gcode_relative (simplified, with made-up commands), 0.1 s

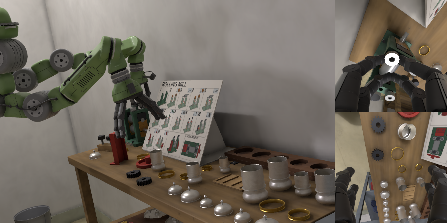R 380 -499 183, 14 -15 -98, 99 1 14, 126, tips 18 -74 147, 18 74 147, -18 74 147, -18 -74 147. L 629 -13 175, -5 10 -99, -88 -48 0, 17, tips 18 18 146, 18 -16 146, -18 -4 145, -18 5 145. Base. Camera -193 -1706 430, 48 86 -16, 84 -51 -17

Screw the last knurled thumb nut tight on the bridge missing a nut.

T2 G91 G1 X1.0 Y-0.4 Z-0.3 A0.0 B0.0 C-5.0 S1.2
